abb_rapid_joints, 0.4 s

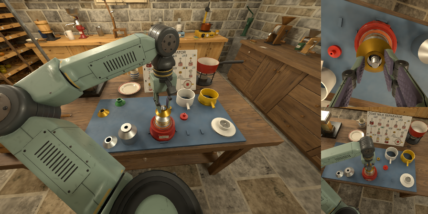R joints -61 111 62 121 56 100 96, 568 -47 206, 0 -2 -100, -27 96 -2, 32. Torso joints 617. Base. Head -5 45. Camera 237 -7 529, 70 -6 -71, -9 -100 0
MoveAbsJ [-60.7,111.2,61.6,120.5,56.2,100.4,95.8], vmax, fine, tool0;
g_MoveTo 32.4;
Set_torso [617.2];
Set_base [0.0,0.0,0.0];
Set_head [-4.9,45.0];

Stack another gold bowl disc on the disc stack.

MoveAbsJ [-61.5,109.6,65.1,123.9,59.1,97.1,95.5], vmax, fine, tool0;
g_MoveTo 0.6;
Set_torso [615.9];
